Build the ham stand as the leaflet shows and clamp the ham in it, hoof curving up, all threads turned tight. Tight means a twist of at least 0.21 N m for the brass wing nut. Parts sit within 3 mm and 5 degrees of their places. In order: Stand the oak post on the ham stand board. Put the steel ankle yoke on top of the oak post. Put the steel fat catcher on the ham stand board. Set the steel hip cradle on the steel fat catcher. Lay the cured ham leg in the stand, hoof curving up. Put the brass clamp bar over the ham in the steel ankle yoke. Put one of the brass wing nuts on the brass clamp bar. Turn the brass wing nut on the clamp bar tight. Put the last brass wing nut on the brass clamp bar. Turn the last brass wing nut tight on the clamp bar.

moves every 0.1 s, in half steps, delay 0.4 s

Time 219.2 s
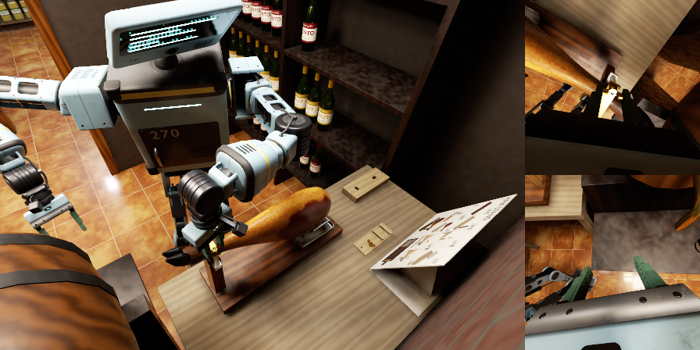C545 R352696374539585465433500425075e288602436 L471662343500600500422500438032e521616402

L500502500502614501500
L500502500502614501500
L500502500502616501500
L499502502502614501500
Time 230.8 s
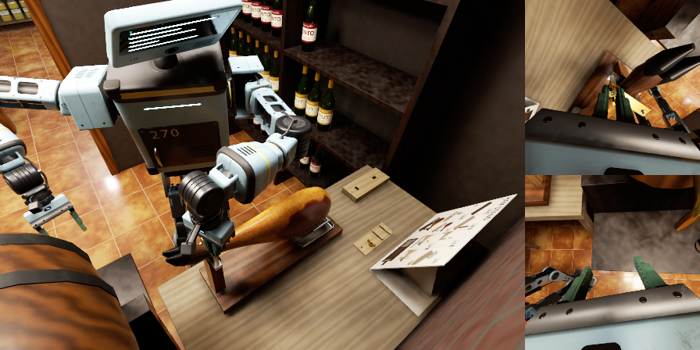C545 R352696374539585465433500425075e288602436 L471663343500600500416500555013e521617402

L502500501501536498500
hold
L502500501500502500500
hold
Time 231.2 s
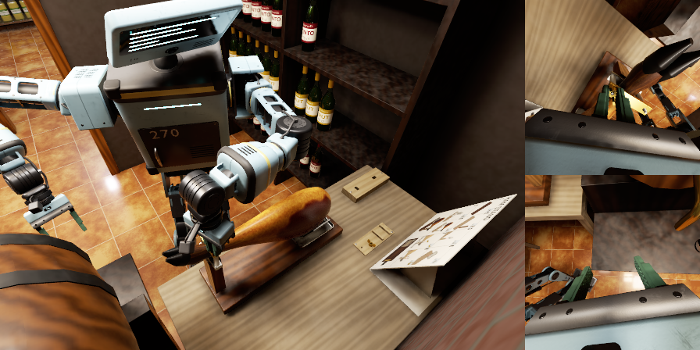C545 R352696374539585465433500425075e288602436 L471663343500600500425500566013e521617402

L502500501501506498500
L502500501501528498500
L502500501501546498500
L502500501503536500500
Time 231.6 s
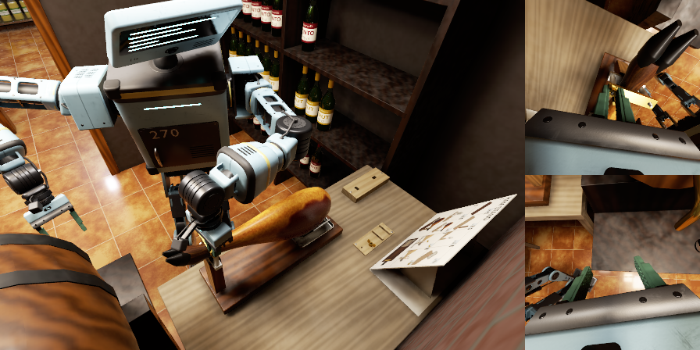C545 R352696374539585465433500425075e288602436 L471663343500600500432500573013e521618402

hold
hold
hold
L500500500500528500500
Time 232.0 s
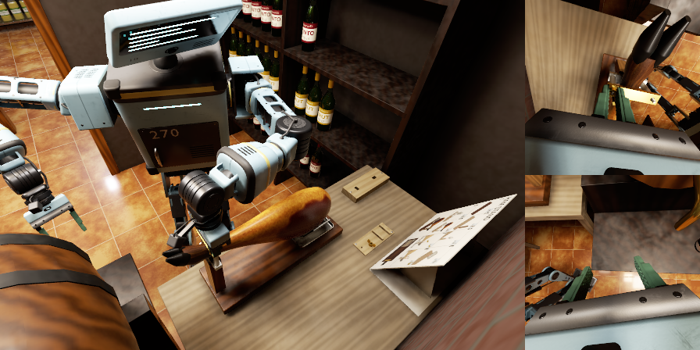C545 R352696374539585465433500425075e288602436 L471663343500600500449500586013e521618402

L500500500500550500500
L502500501500538500500
L502500501
hold
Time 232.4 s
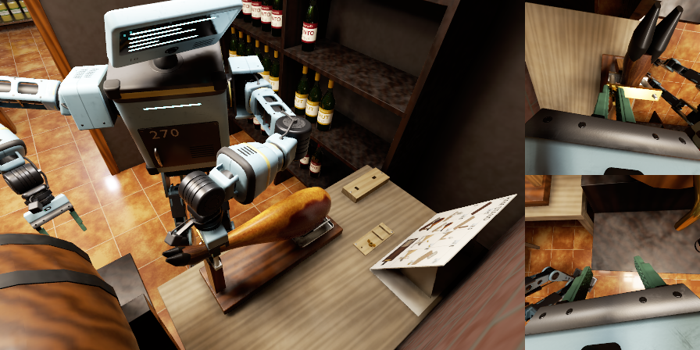C545 R352696374539585465433500425075e288602436 L471663343500600500453500589013e521618402

hold
hold
hold
hold
